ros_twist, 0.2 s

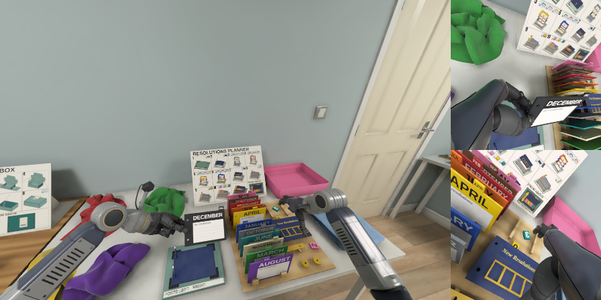R 523 -397 76, 0 0 -100, 100 0 0, 96, tips 15 -36 106, 21 130 107, 4 130 108, -12 131 105, -30 123 86. L 514 42 142, -29 -82 -49, -84 -3 55, 0, tips 16 -40 124, 24 -54 125, 7 -53 125, -10 -42 56, -22 -42 51. Base. Head -12 24. Camera 124 -20 615, 89 -19 -41, -21 -98 0

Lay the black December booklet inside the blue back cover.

right_twist: {linear: {x: 0.000, y: 0.000, z: 0.000}, angular: {x: 0.00, y: 0.00, z: 0.00}}
right_gripper: {position: 0.096}
right_thumb: {thumb_x: 0.000, thumb_y: 0.000, thumb_z: 0.000}
right_index: {index_x: 0.000, index_y: 0.000, index_z: 0.000}
right_middle: {middle_x: 0.000, middle_y: 0.000, middle_z: 0.000}
right_ring: {ring_x: 0.000, ring_y: 0.000, ring_z: 0.000}
right_little: {little_x: 0.000, little_y: 0.000, little_z: 0.000}
left_twist: {linear: {x: -0.052, y: 0.066, z: -0.003}, angular: {x: 0.06, y: 1.02, z: 0.03}}
left_gripper: {position: 0.000}
left_thumb: {thumb_x: 0.000, thumb_y: 0.000, thumb_z: 0.000}
left_index: {index_x: 0.000, index_y: 0.000, index_z: 0.000}
left_middle: {middle_x: 0.000, middle_y: 0.000, middle_z: 0.000}
left_ring: {ring_x: 0.000, ring_y: 0.000, ring_z: 0.000}
left_little: {little_x: 0.000, little_y: 0.000, little_z: 0.000}
cmd_vel: {linear: {x: 0.000, y: 0.000}, angular: {z: 0.00}}
head: {pan: 0.00, tilt: 0.00}
